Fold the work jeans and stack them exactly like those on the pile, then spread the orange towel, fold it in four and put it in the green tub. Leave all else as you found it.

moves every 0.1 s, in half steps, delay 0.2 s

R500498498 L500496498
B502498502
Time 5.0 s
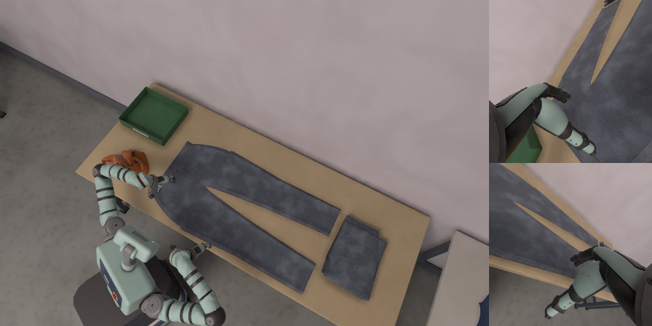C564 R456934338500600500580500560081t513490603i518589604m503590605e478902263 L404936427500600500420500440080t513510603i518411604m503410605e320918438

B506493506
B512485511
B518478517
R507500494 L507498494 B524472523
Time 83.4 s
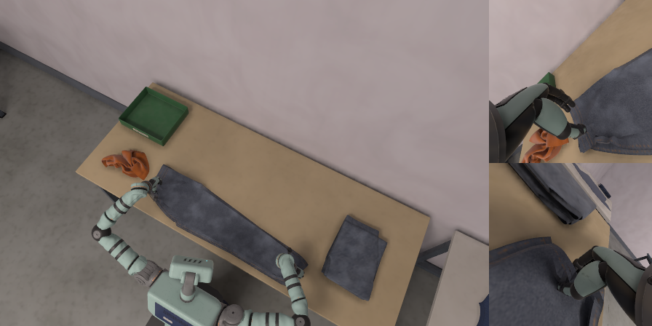C564 R581982320494600504587507452004t513524604i518540605m502541605e573925257 L393935424501600500468501405036t513485605i517436605m503436605e334921358

Rt503532486m503488494
R500498498500500498500
R500492498m501487494
R498482500498500498500t503532486i497479488m502487493
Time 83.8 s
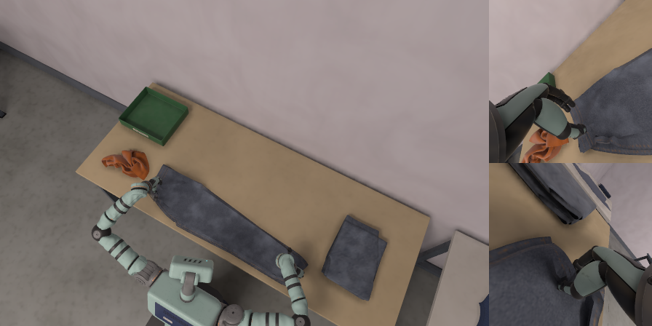C564 R581981320494600504587507452003t513525604i518541605m503541606e573925257 L393935424501600500468501405036t513485605i517436605m503436605e334922358

R494472501497500496500
R490466502499500496500t503533486e497480513
R490464502499500496500t503533485i497479488e495474515 Le502492500
R488462502497500496500e495474515
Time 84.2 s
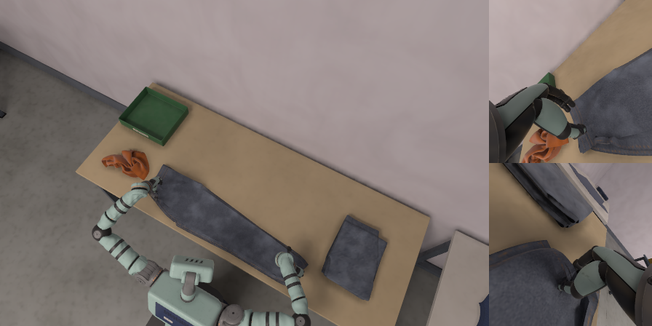C564 R580977321496600502588504452003t513525605i518540605m502541606e573922258 L394934424501600500468501405036t513485605i517436605m503436605e334921357

R489466504497500496500i496478487e495480517
R487462509e495478515
R485466505500500498500e495480515
R485470505498500498500i496479488e494478520
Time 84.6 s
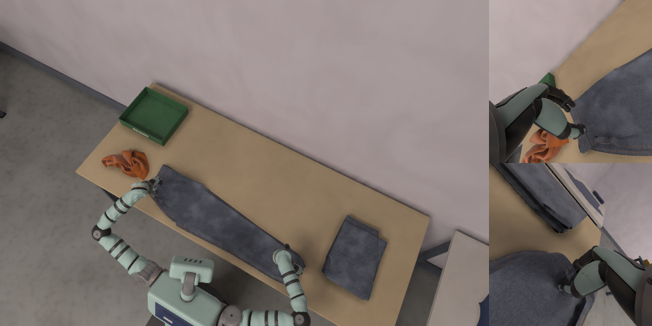C564 R577969322499600501588502452003t513525605i518540605m502541606e572916260 L394934424501600500468501405036t513485605i517436605m503436605e334921357

R487474505498500498500
R491478504
R493484504t503534485
hold
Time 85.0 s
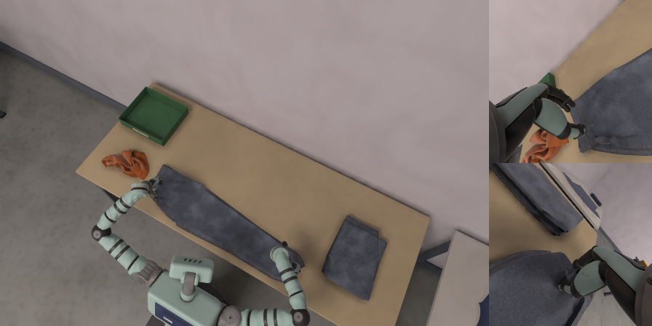C564 R575963324500600500588500452003t513525605i518540605m502541606e571912263 L393935424501600500468501405036t513485605i517436605m503436605e334921358

hold
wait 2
R500496498
R496488499500500498500e496488509
R492480502499500496500e493480514
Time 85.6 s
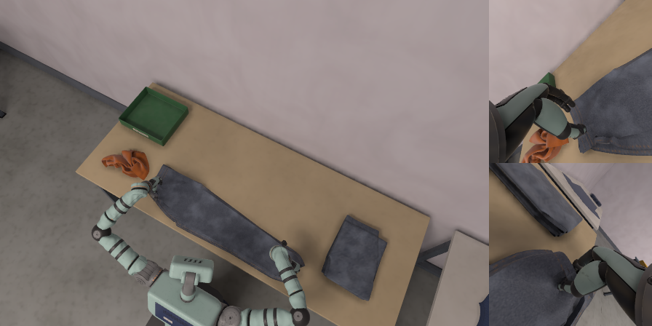C564 R574963324500600500588500452003t513526605i518541605m502541607e570912263 L393935424501600500468501405036t513485605i517436605m503436605e334921358

R487470505499500496500e491476516
R483462506497500495500e488470521
R477454509496500493500e483460526
R474450512496500493500e475452530
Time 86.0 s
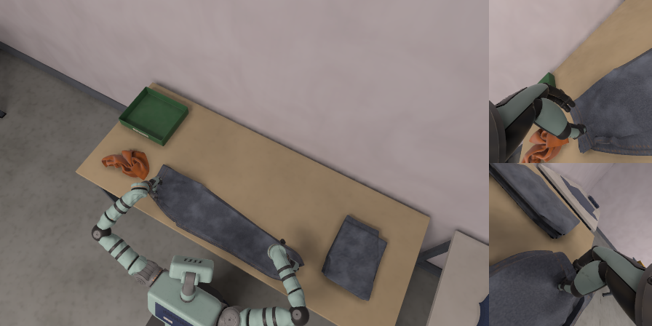C564 R572957325503600498588496452002t513526605i518541605m502541607e568906266 L394934424501600500468501405036t513485605i517436605m503436605e334921357

R472450514496500493500e473452530
R470452514496500493500e470452533
R468452515494500491500e464448534
R466454515494500491500e459448537
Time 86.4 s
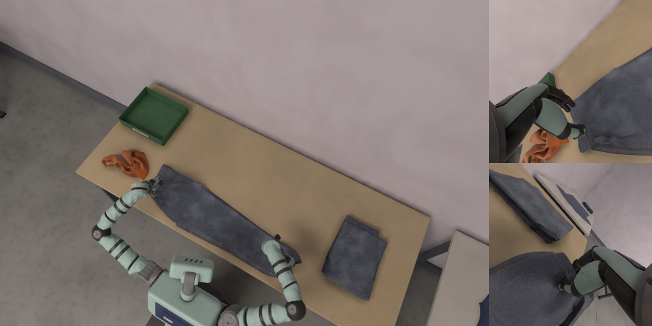C564 R566947329509599495587490452002t513526605i518541605m502541607e562895271 L393935424501600500468501405036t513485605i517436605m503436605e334921358

R468460515494500491500e458454535
R472466514496500491500e462460532
R477476509496500493500e471472526
R485484505e477482519
